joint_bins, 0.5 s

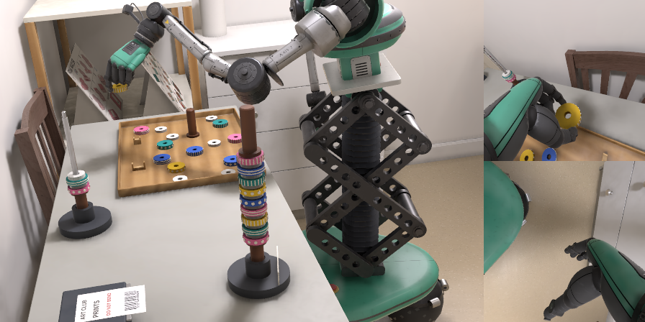R joints 37 68 -121 99 -158 35 -73, 7 -357 518, -69 16 -70, 60 -42 -69, 96, tips 15 -12 123, 21 106 124, 4 106 125, -13 107 122, -28 104 102. L joints 62 19 -40 88 10 -99 90, 654 145 976, 30 -21 -93, -59 -81 -1, 28, tips 15 -17 124, 15 -75 125, 6 -45 65, -10 -42 57, -22 -42 52. Torso joints 240. Base. Camera 243 1763 1460, 5 -91 -41, -100 -2 -7

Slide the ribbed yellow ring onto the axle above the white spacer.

128 128 128 127 128 128 128 255 128 128 128 128 128 128 128 128 128 128 128 128 128 128 128 128 167 155 136 147 126 112 35 128 128 128 128 128 128 128 128 128 128 128 128 128 128 128 128 128 128 128
